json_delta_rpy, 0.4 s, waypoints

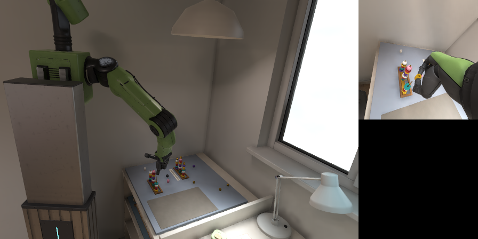R 197 -397 908, 4 13 -99, 99 -13 2, 3, tips 18 33 106, 19 59 108, 6 44 66, -10 42 58. Base. Camera -880 -464 1624, 94 -3 -33, -1 -100 7

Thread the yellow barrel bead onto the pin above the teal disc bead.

{"arm": {"position": {"x": 0.6, "y": 6.1, "z": -17.6}, "rotation": {"roll": -0.7, "pitch": -1.2, "yaw": -2.4}, "grip": 0.00, "thumb": {"thumb_x": 0.0, "thumb_y": 2.6, "thumb_z": -1.4}, "index": {"index_x": -0.1, "index_y": -2.9, "index_z": -1.2}, "middle": {"middle_x": 0.0, "middle_y": 0.1, "middle_z": 0.0}, "ring": {"ring_x": 0.0, "ring_y": 0.0, "ring_z": -0.1}}}
